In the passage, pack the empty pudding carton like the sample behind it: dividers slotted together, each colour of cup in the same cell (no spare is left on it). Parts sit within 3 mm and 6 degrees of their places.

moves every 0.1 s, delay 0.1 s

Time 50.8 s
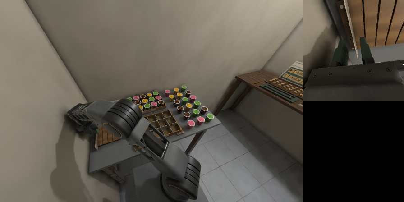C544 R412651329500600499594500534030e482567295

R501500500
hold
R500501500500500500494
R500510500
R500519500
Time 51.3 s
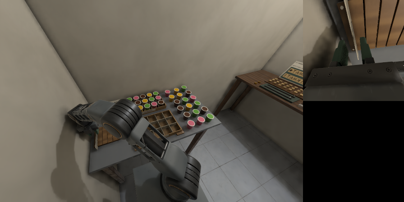C544 R412652329500600500594501534030e482567295

R500523500
R500519500
R501511500500500500494
R500504500
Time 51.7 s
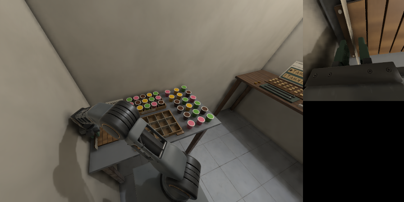C544 R412660329500600499594500534020e480570296

hold
R500500500500500500494
hold
R501500500500500500496
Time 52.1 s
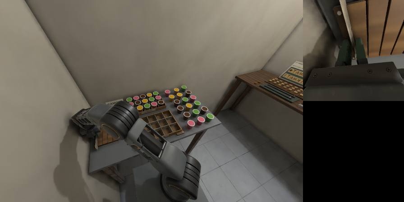C544 R412660329500600499594500534012e479570296

hold
R500500500500500500497
hold
hold
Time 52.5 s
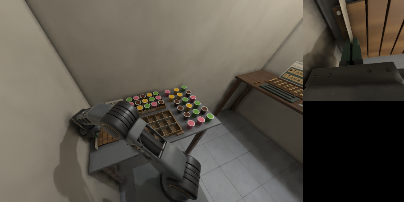C544 R412660329500600499594500534001e479570296

hold
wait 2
R500488500
R502475500
R510462502
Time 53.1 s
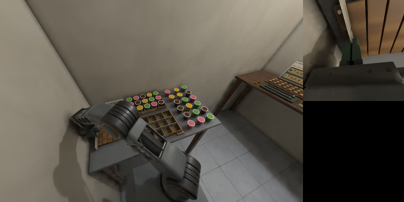C544 R412656329500600500594500534001e481568296

R521461503
R537471505
R549487506
R556497508500500500500
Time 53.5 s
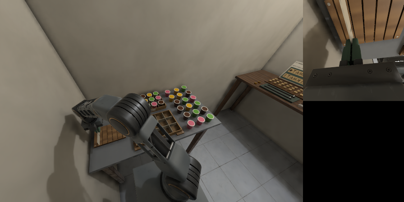C544 R426644331500600500594501534001e493557293

R558500508
R557501508
R557501508
R558501508
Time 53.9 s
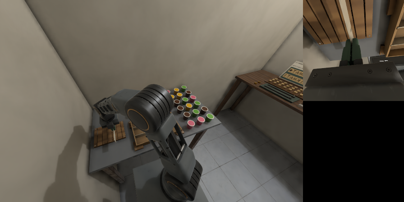C544 R450644335499600500594501534001e507548291

R557501508
R557501508
R557501508
R554501508
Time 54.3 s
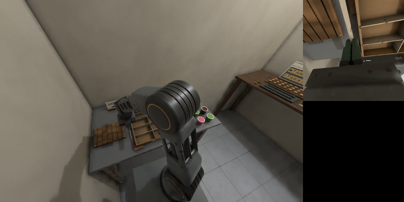C544 R470644338499600500594501534001e516544288

R549503508
R533509505
R518513503
R506510502
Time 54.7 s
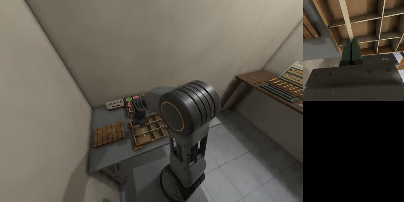C544 R488648340499600500594501534001e524542286

R502504501
hold
hold
R500505500
R500510500
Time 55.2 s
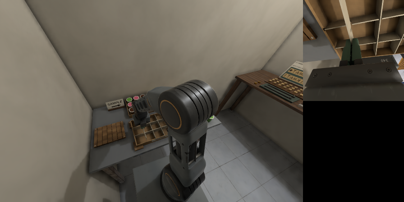C544 R488649341499600500594501534001e523543287

R500512500
R500512500
R500514500
R500517500
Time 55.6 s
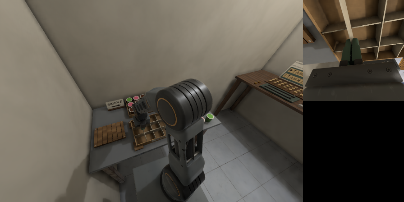C544 R488653341500600500594500534001e522544289

R500518500
R500515500
R500508500
R500503500
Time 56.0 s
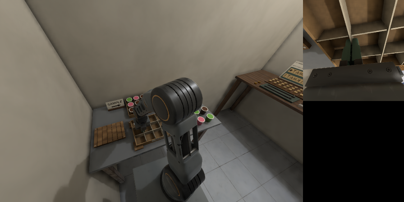C544 R488661341500600500594500534001e519546294

hold
hold
R500501500500500500515
hold
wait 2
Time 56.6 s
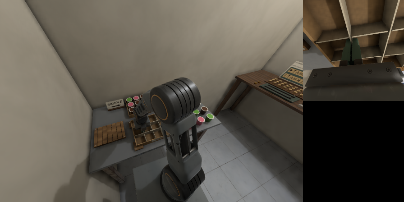C544 R488661341500600500594500534006e519546294

R500500500
hold
hold
hold
R500488500
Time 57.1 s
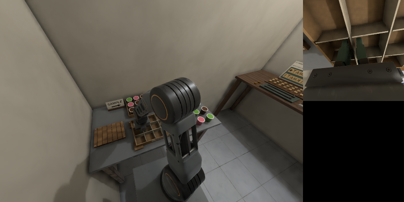C544 R488661340500600500594500534016e519546294

R502476501500500500540
R510465505500501500540
R520464510500502500540
R533474517500504500540
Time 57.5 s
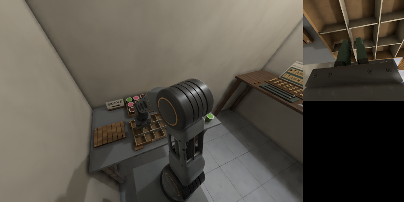C544 R492648342499600500594501533017e525542287

R544488522500505500540
R549498526500506499538
R551501526500506499500
R551502525500505499500
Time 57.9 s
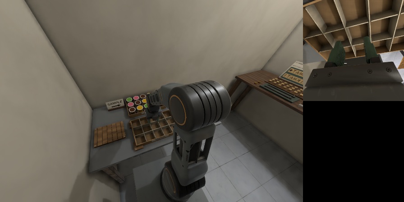C544 R511645352499600500597501526054e530542288

R552503526500505500500
R552503526500506500500
R551503526500506499500
R551502526500506499500
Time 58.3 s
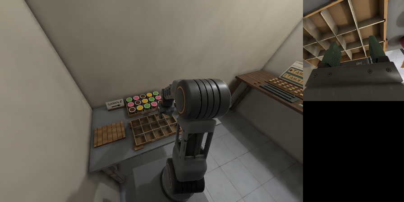C544 R530646361499600500598501519065e533544293

R551503527500506499500
R551503526501506499500
R551503526501505499500
R551502526500505499500
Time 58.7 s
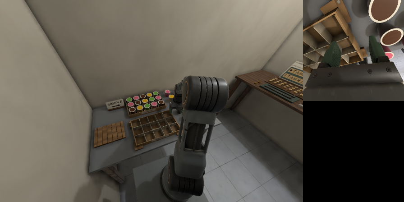C544 R554647374499600500600501510065e542548304

R551503527500506500500
R550503527500506500500
R551503527500506499500
R551503526500506499500
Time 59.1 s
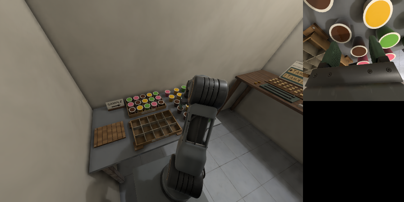C544 R575647385499600500600501502065e551556314

R550503526501506499500
R549502525501505500500
R545502523500504500500
R535502518500504499500
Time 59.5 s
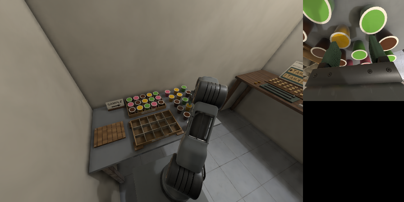C544 R595648394499600500600501494065e561567323

R523502513501503499500
R511501506
R504501502
hold
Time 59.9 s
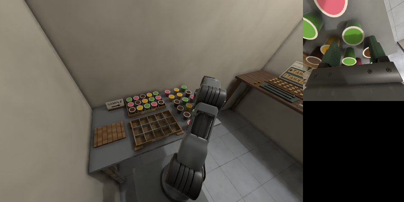C544 R602649398500600501600500492065e564572325

hold
R500508500500500500497
R500516501500500500496
R500519501
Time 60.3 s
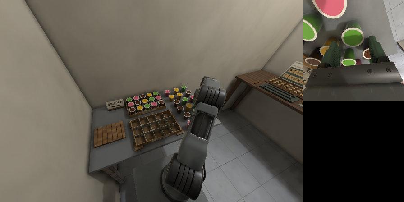C544 R602651398500600501600500492065e564573326

R500516501
R500509500500500500497
hold
hold
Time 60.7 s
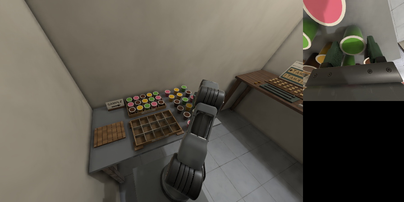C544 R602656398500600501600500492058e565575327

R500499500500500500497
hold
R500500500500500500497
hold
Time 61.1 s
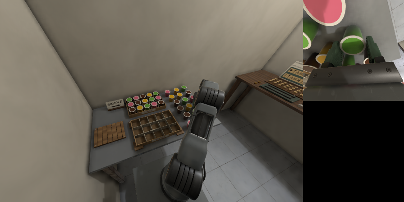C544 R602656398500600501600500492052e565575327

R500500500500500500497
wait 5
R500488500
R499475499
R494460498500501500500
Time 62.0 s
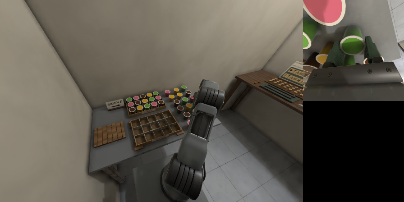C544 R602655398500600500600500492050e565575327

R486455495500502500500
R471464489500504500500
R457478483500506500500
R449492480499508500500
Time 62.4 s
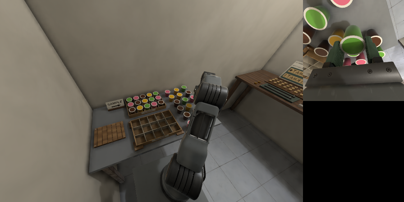C544 R593638395500600501599500488050e557562319

R446498479499508500500
R445501479500508500500
R446501480500508501500
R446501479500508501500
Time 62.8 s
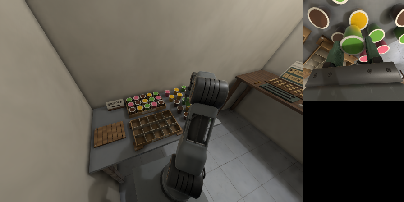C544 R571637386500600501597500476050e547552310

R446501480500508500500
R446500480500508500500
R447502480500508501500
R451508481500507501500
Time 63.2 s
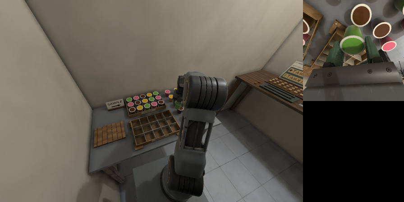C544 R549637378500600501594500465050e538547302

R458514484499506501500
R474518490499504500500
R489519496
R498513499
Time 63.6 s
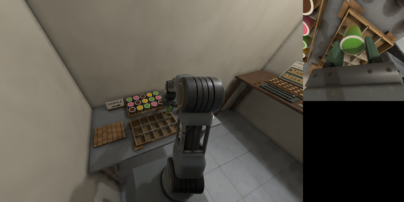C544 R534643372500600500591500458050e535547301

R500505501500500501500
hold
hold
R500508500
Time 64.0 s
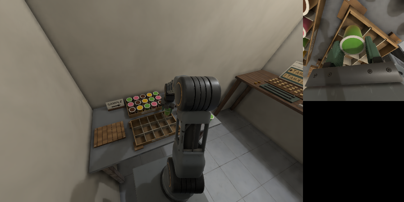C544 R534645372499600500591500458050e535547302

R500516500
R500520500
R501519500
R501514500
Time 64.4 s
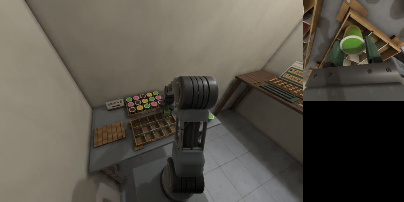C544 R534651372499600500591500458050e535548305

R500510500500500500510
hold
hold
R500500500
